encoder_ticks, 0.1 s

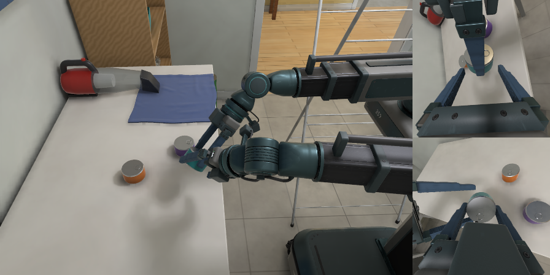R joints -2 51 51 29 -50 -13, 701 -60 121, 62 39 -68, 21 -92 -34, 65. L joints -8 57 73 31 -53 74, 704 -25 119, 54 -49 -69, -77 6 -64, 80. Torso joints 614. Camera 685 460 696, -1 -72 -70, -100 3 -2
2026,51,51,2375,1474,1895,65,1951,57,73,2397,1446,2885,80,614

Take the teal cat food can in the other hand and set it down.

2021,55,55,2340,1449,1919,55,1997,53,69,2425,1423,2837,80,614
